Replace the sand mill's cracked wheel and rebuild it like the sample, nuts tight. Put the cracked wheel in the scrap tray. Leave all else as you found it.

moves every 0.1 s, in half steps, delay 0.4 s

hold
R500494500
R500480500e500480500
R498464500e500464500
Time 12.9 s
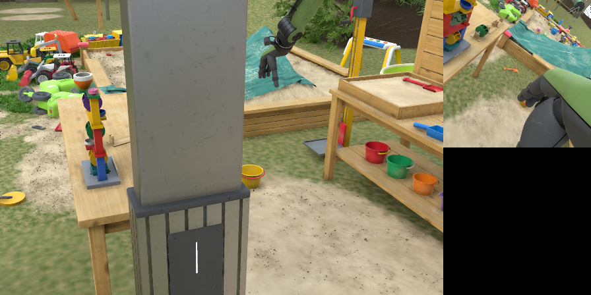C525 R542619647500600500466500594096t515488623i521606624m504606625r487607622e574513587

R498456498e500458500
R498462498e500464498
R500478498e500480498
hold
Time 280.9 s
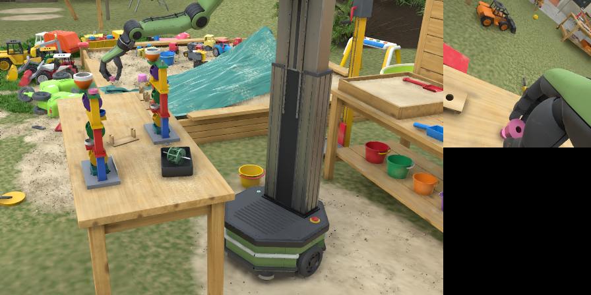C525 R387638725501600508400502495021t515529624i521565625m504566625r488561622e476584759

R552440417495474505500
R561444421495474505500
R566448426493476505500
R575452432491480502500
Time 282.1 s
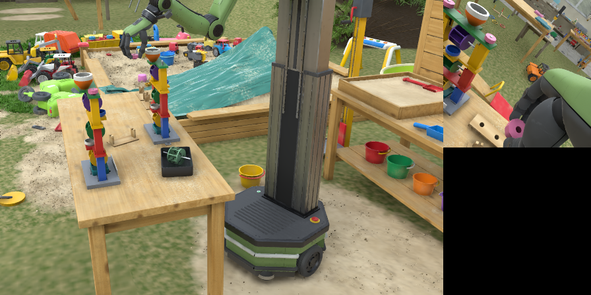C525 R424607684493600496413492451021t515529624i521565625m504566625r488561622e495594746

R545506509504494493500
R525504505
R510502502500498498500
hold
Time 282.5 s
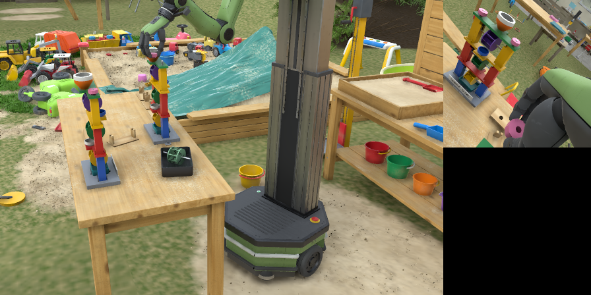C525 R440607686498600498418497443021t515529624i521565625m504566625r488561622e505598747

hold
hold
R498504498
R498508500
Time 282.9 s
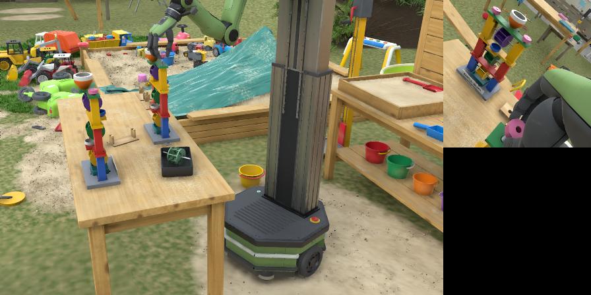C525 R445608688500600500419500441021t515529624i521565625m504566625r488561622e507599747

R500510500
R500510500
R500508500
R500508500
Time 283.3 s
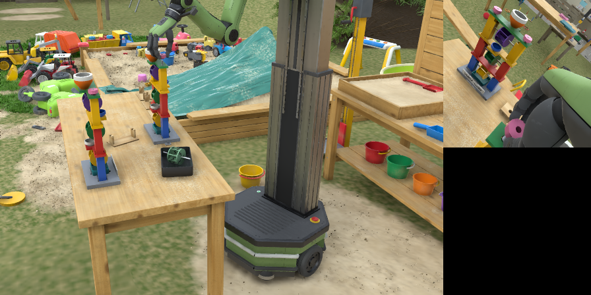C525 R445608687500600500419500441021t515529624i521565625m504566625r488561622e507599747

R500510500
R500510500
R500508500
R500508500
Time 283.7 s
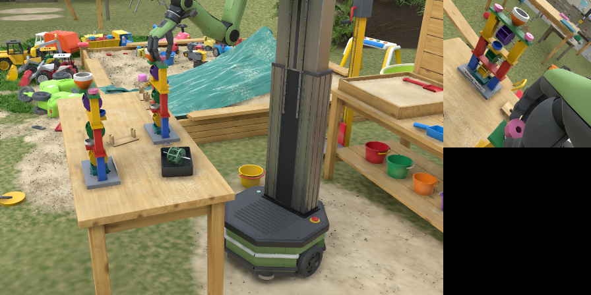C525 R445610687500600500419500441021t515529624i521565625m504566625r488561622e508599748

R500508500
R500508500
hold
R500502500
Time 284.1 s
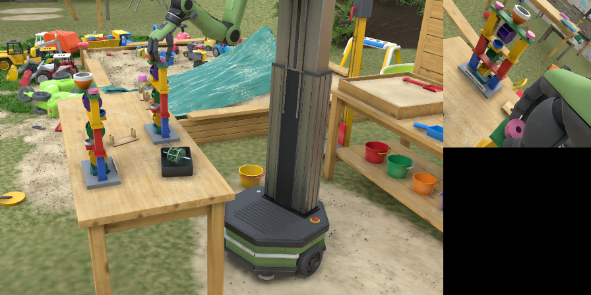C525 R445612687500600500419500441021t515529624i521565625m504566625r488561622e508599748

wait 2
Rt501506499i500496499m500498500
Rt500499500i500499500m500499500
Rt500499500i500502500m500501500r500502500
Rt500498500i500503500m500503500r500503500
Rt500497500i500504500m500504500r500505500
Rt500492500i500508500m500508500r500512500
Rt500484500i500515500m500515500r500520500
Rt500482500i500518500m500517500r500518500
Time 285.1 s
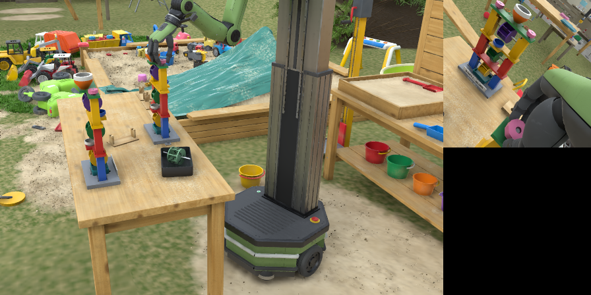C525 R445613688500600500419500441024t515527624i521566625m504567625r488562622e509599749

Rr500514499
hold
hold
Rr500501500
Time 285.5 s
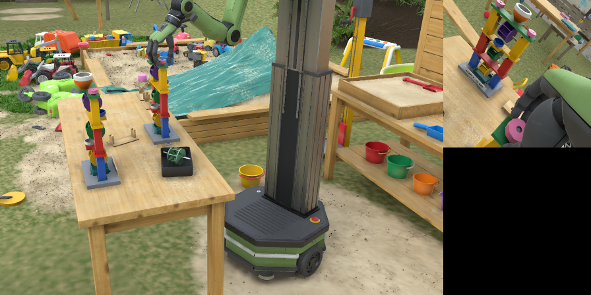C525 R445613688501600500419500441048t515515624i521579625m504579625r488579622e509599749

hold
hold
hold
R488502489502498500500
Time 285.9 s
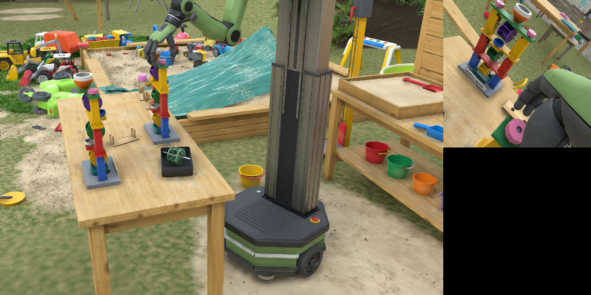C525 R445613688500600500419500441067t515506624i521588625m504588625r488589621e509599749

R476502477
R476502467500494500500
R483500462500492500500
R484500468
R479498475
R471498484500502502500
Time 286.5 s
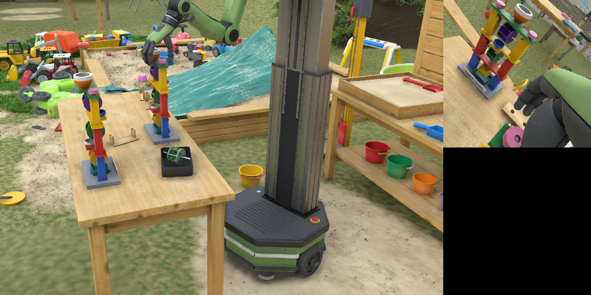C525 R441614684501600500421501439067t515506624i521588625m504588625r488589621e506598745

R467500491500504502500t497508500
R467500503500506502500t494509500
R471500514500508500500t490509500
R478502526500510500500t488505500
